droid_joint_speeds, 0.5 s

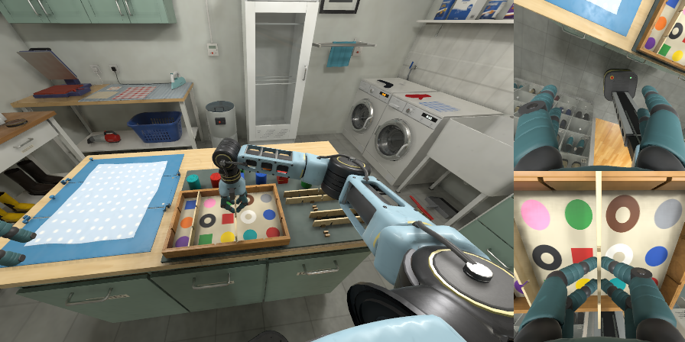R joints 72 34 -75 91 -104 96 -16, 499 -137 88, -3 -1 -100, -34 -94 2, 0, tips 19 -7 129, 19 7 130, -19 7 130, -19 -8 130. L joints 134 67 -103 112 -63 109 -42, 383 287 339, 0 0 -100, 0 -100 0, 112, tips 19 66 131, 19 -66 131, -19 -66 131, -19 66 131. Torso joints 734. Base. Head -26 41. Camera 129 -36 582, 67 -34 -66, -45 -90 0

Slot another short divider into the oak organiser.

[-0.02, 0.02, -0.02, 0.04, -0.06, -0.05, 0.03, 1.00, 0.000, 0.000, 0.000, 0.000, 0.000, 0.000, 0.000, 0.000, 0.000, 0.000, 0.000, 0.000, 0.00, 0.00, 0.00, 0.00, 0.00, 0.00, 0.00, 0.00, 0.000, 0.000, 0.000, 0.000, 0.000, 0.000, 0.000, 0.000, 0.000, 0.000, 0.000, 0.000, 0.000, 0.000, 0.000, 0.000, 0.00, 0.00]
